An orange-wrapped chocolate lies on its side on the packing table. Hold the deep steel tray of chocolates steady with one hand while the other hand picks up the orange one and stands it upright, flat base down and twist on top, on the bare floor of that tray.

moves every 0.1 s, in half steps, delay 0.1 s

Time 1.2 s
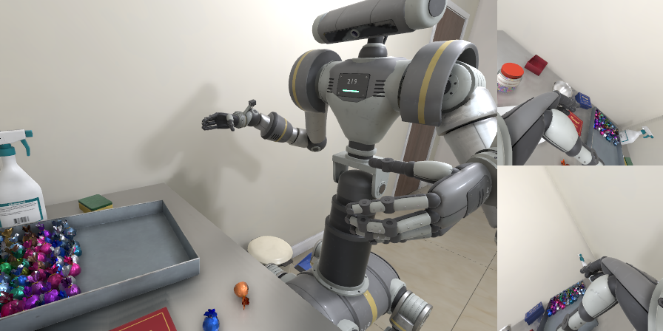C518 R477539476490523403402480506080t513490603i518589604m503590605r489590602l476588586e576560533 L539528323421517559551465579081t513510603i518411604m503411605r489410602l476412586e634564355

hold
Lm500501500
Li498500500m500516499r500509501l500502501
Li496500500m500537488r500536496l502520506
Li496500500m501547468r502554473l505545497
Li497500500m502535463r502544457l506551473
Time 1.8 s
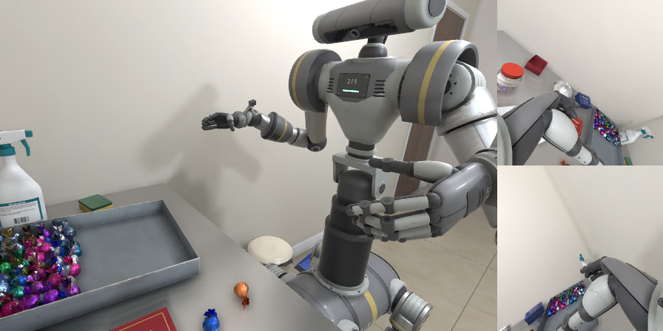C518 R477539476490523403402480506080t513490603i518589604m503590605r489590602l476588586e576560533 L539528323421517559551465579073t513510603i515411604m503438599r489434602l478425591e634564355

Lr502520462l504533460
hold
Lm500501494l500500488
Lr500499496l500499496
